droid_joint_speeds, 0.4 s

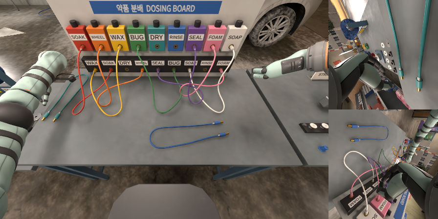R joints 80 108 -65 120 137 -44 -92, 495 -309 1075, 80 -1 -60, -19 95 -27, 0, tips 15 31 90, 15 47 91, 6 37 62. L joints 65 50 -35 40 79 -150 93, 500 551 900, -80 11 -59, -33 -90 27, 25, tips 12 -11 104, 15 -48 92, 3 -49 105. Torso joints 215. Base. Head 0 45. Camera 157 0 1327, 58 0 -81, 0 -100 0

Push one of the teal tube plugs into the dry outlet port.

[0.00, 0.00, 0.00, 0.00, 0.00, 0.00, 0.00, 1.00, 0.000, 0.000, 0.000, 0.000, 0.000, 0.000, 0.000, 0.000, 0.000, -0.03, -0.03, -0.02, -0.07, -0.06, 0.11, -0.01, 0.70, 0.000, 0.000, 0.000, 0.000, 0.000, 0.000, 0.000, 0.000, 0.000, 0.000, 0.000, 0.000, 0.000, 0.00, 0.00]
